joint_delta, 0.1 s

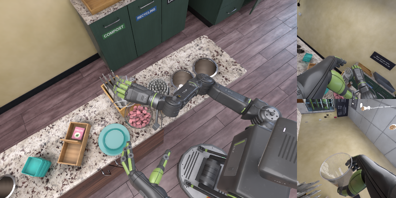R joints 88 11 -57 91 6 -78 21, 640 -14 364, 82 -30 -49, 57 50 65, 67, tips 15 6 125, 21 90 126, 4 86 125, -12 84 122, -27 86 109. L joints 106 59 -40 112 -93 74 -78, 414 172 502, 33 -89 -32, -94 -31 -12, 96, tips 15 12 123, 21 -106 124, 4 -106 125, -13 -107 122, -28 -104 102. Torso joints 405. Camera 346 217 1019, 25 -33 -91, -88 -47 -7

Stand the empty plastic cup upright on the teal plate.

R501477546455543502523485t500510500i500494501m500497499r500500500l500500500 L481483480447496502426500
